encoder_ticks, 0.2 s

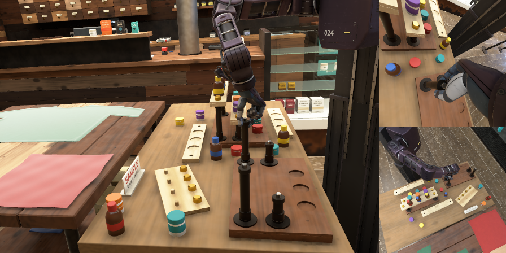R joints 93 18 -122 84 114 -68 -123, 462 -56 154, 32 -1 -95, -95 2 -32, 12, tips 12 21 104, 13 55 105, 5 37 61, -8 34 54, -18 33 49. Torso joints 776. Base. Camera 1057 611 477, -48 -81 -34, -84 54 -7
3101,2252,659,3006,3348,1273,649,12,12,21,104,13,55,105,5,37,61,-8,34,54,-18,33,49,776,0,0,2048

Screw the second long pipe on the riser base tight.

3105,2282,649,3018,3386,1372,924,0,15,39,99,16,38,100,5,37,58,-8,34,52,-18,33,47,778,0,0,2048
